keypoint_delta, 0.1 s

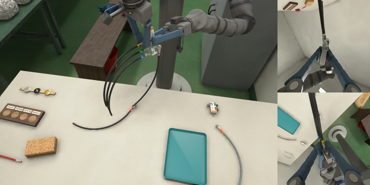R -1 437 567, 14 98 14, -66 -1 75, 10. L 32 447 595, -75 -14 -65, 65 -35 -68, 16. Camera 753, -3 78 62, 100 4 0

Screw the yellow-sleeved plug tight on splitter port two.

R501500500506501491489500511 L500500501489505511510494489
